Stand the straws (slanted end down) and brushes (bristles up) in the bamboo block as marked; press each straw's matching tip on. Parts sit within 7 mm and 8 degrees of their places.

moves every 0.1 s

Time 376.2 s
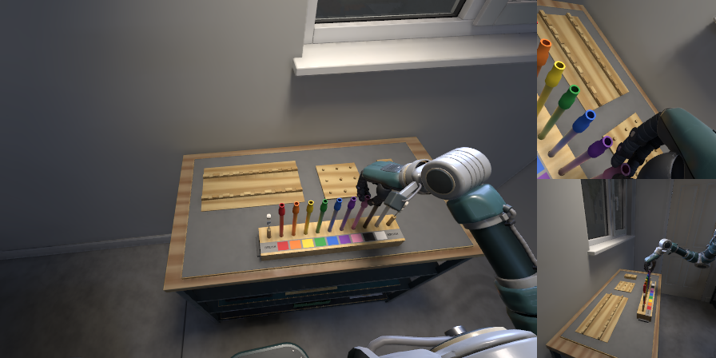C553 R564620332503600502451499587003t515537624i524556626m505555625r490542557l478541552e608602242 E490552

R500497498503499497500
R500498498502499498500i498493497r499501499
R500501499
R499503499500500499500
R498502499
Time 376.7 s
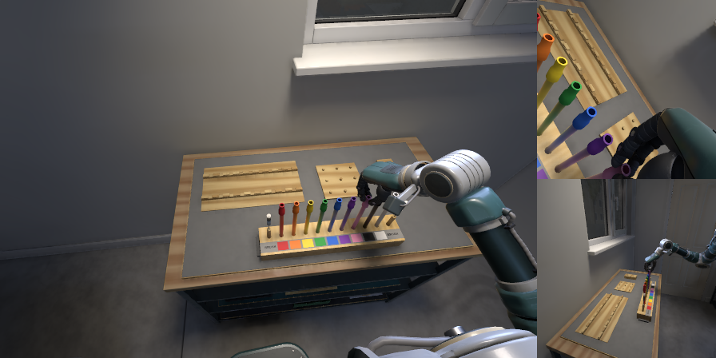C553 R565620332506600504450499587003t515537624i524555625m505555625r490543556l478542551e608602241 E490552

R498500499
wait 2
R499500499t500506498i499497499m500497499
Rt500499500i500499500m500499500
Ri500501500m500501500
Rt500499500i500502500m500502500
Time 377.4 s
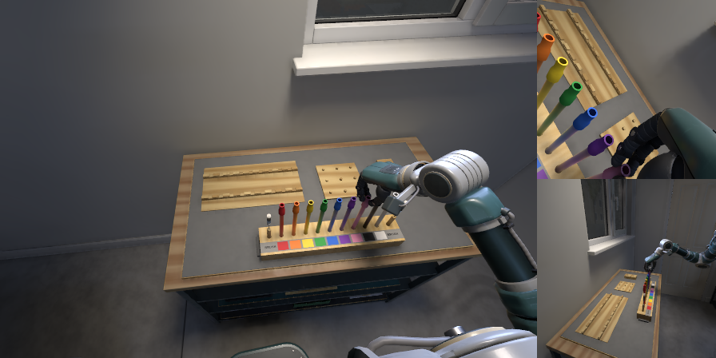C553 R564620332506600505450499587005t515535624i525556625m505555626r490543556l478542551e608602241 E490552

R499501500t500499500i500503500m500503500
R498501501t500497500i500503500m500503500
R498500500t500496500i500505500m500506500r500500503l500499502
Ri499504500r500499504l501497503
Rm501503500r500498507l501498505
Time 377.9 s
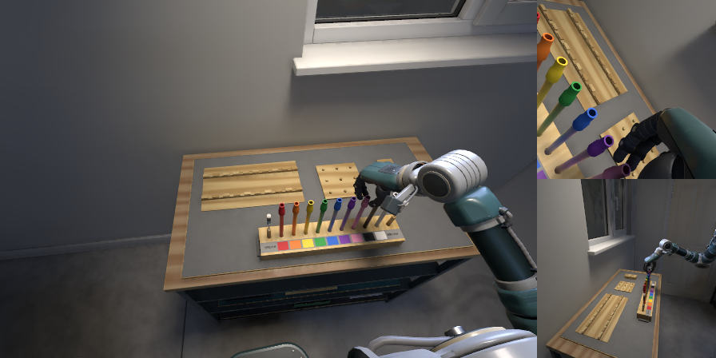C553 R564621332506600504450499587016t515531624i524562625m505562625r490542559l478539554e608602242 E490552

R499499499l500499503
Rr500500504l500500502
Rr500500502l500500502
R499499499499501501500r500500502
R499498499498503502500l501500502
